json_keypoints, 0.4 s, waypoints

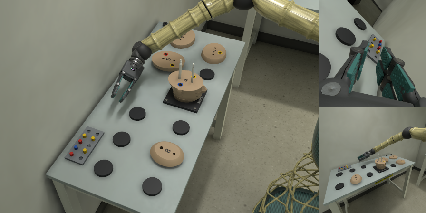R 957 25 910, 10 95 -31, 89 6 46, 26. Base. Camera 483 945 1932, 21 -65 -73, -95 -31 0
{"arm": {"points": [945.2, -88.2, 946.3, 936.6, 24.2, 899.0, 977.3, 26.8, 920.2]}, "base": [0.0, 0.0, 0.000]}

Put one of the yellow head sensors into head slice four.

{"arm": {"points": [963.6, 34.8, 949.2, 964.6, 141.8, 890.2, 1009.7, 135.1, 896.8]}, "base": [-0.1, 0.0, 0.000]}
